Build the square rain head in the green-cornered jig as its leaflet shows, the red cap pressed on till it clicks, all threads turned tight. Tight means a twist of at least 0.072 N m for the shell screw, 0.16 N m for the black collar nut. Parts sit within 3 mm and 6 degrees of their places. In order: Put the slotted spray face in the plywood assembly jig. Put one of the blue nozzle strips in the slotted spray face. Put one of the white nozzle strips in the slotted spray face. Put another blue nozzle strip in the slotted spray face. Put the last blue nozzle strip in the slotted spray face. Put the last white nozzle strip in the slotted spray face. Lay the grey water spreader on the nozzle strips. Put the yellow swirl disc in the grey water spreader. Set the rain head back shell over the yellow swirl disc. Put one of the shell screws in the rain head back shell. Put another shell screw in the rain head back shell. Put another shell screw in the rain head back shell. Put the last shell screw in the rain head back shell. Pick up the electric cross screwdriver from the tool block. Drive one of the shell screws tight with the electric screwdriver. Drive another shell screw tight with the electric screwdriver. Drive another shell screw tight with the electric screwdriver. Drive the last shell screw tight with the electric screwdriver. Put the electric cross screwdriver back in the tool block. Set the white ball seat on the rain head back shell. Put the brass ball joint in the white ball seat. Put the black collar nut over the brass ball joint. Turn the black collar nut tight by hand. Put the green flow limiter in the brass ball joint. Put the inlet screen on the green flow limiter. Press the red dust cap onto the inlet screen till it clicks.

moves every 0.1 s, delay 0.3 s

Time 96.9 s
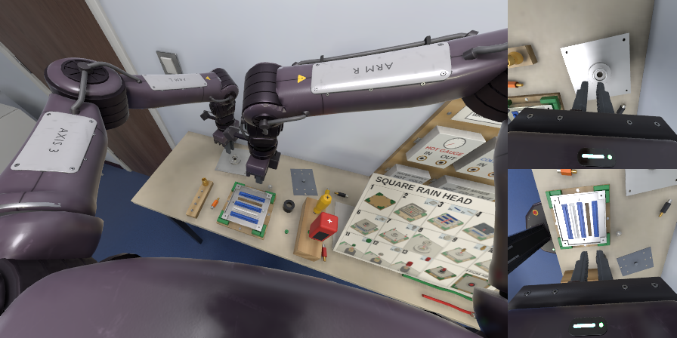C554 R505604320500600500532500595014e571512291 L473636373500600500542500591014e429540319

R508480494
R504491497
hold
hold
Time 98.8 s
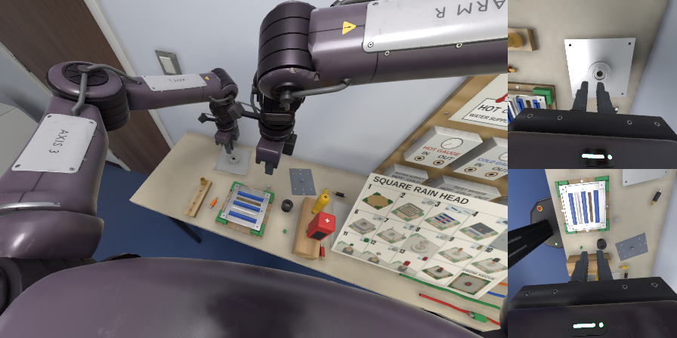C554 R510591317501600500532500595014e579504283 L474636373501600500532500595014e432541318

B494447499
B493442500
B492439500
B491437500
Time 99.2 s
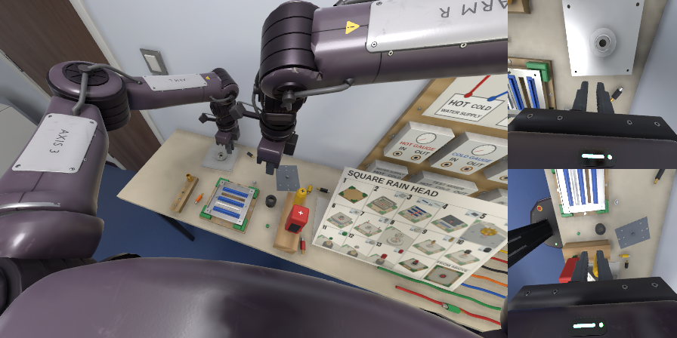C554 R510591317500600500532500595014e579504283 L474636373501600500532500595014e432541318

R501499498 B491435500
B491434500
B492435499
B492437499
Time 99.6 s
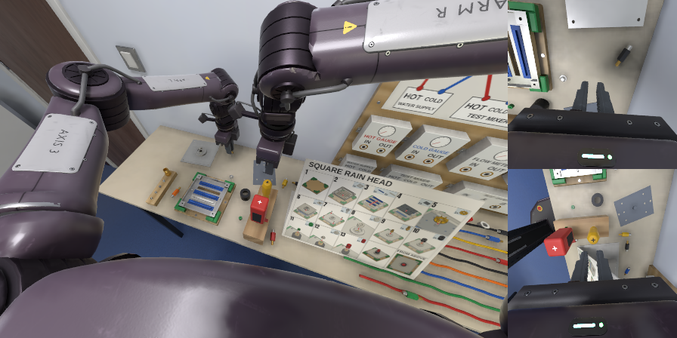C554 R509591317500600500532500595014e579504283 L473636373501600500532500595014e432541317

B492440500
B493444500
B494449500
B494456500
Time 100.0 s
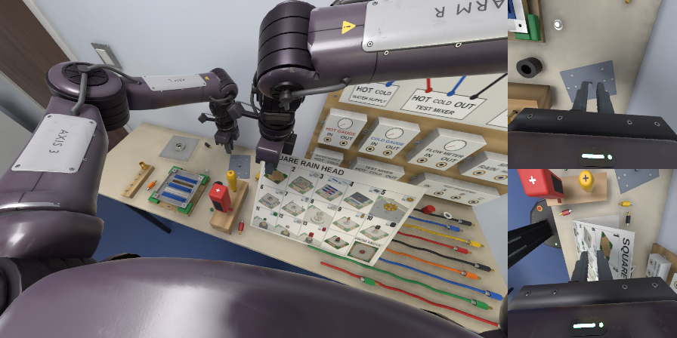C554 R509591317500600500532500595014e577504283 L473636374500600500532500595014e431541318

B495463500
B496470500
B497477500
B498486500
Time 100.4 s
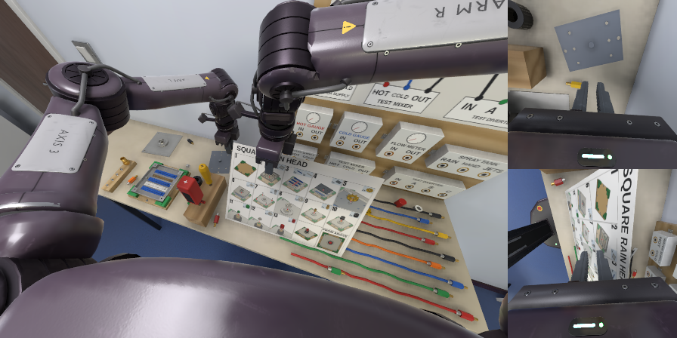C554 R509591317500600500532500595014e575504284 L473636374500600500532500595014e429541318

hold
hold
hold
R504489502500503500540e499490491 B500500500
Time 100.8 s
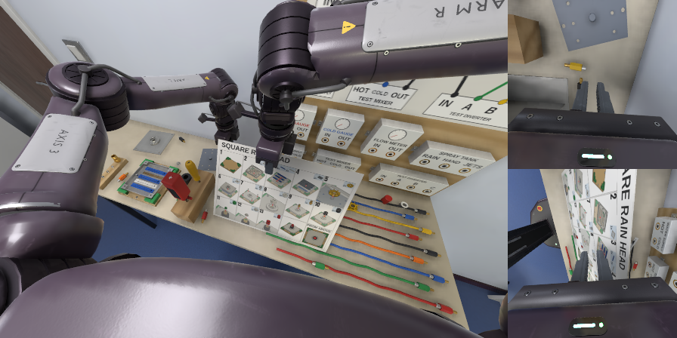C554 R509591318500600500532500595014e573504284 L472636374500600500532500595014e427541319

R513479507500505500500e501484485
R525478514500506500500e506489488
R534484521500506500500e510496492
R538491527500506500500
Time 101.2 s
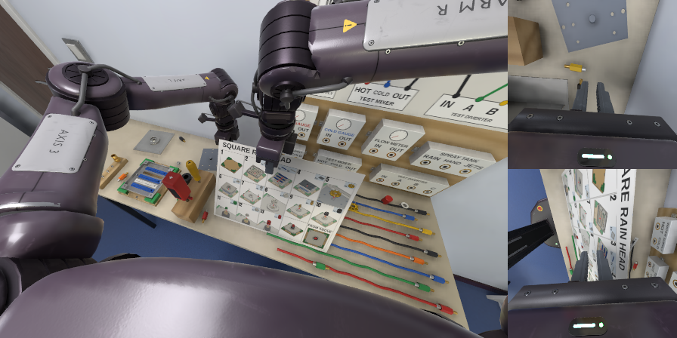C554 R511588318500600500535500594014e576500280 L473636373501600500532500595014e429541318

R540497529500506500500
R540505529500505500500
R538515526501505500500
R533527521501506499500
